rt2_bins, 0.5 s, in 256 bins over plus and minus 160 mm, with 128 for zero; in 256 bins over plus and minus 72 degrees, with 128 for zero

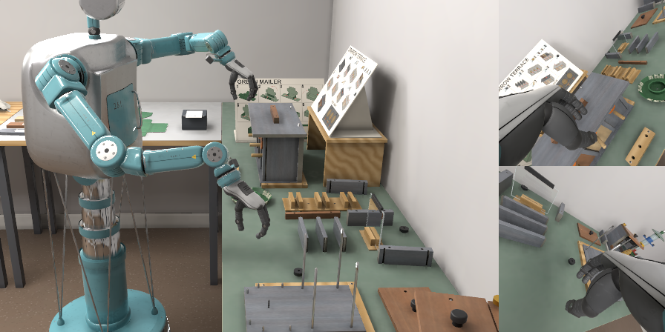R 640 -349 107, 0 -1 -100, 93 -36 0, 46, tips 15 17 125, 24 77 125, 6 78 125. L 460 311 303, 0 0 -100, -100 0 0, 37, tips 15 -21 125, 22 -73 125, 4 -72 126. Base. Camera 906 -1611 788, -20 91 -36, 98 22 2

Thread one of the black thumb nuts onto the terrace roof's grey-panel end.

0 128 128 128 128 128 128 132 128 128 128 128 128 128 128 128 128 128 128 128 128 128 128 157 128 128 128 128 128 128 128 128 128 195 61 138
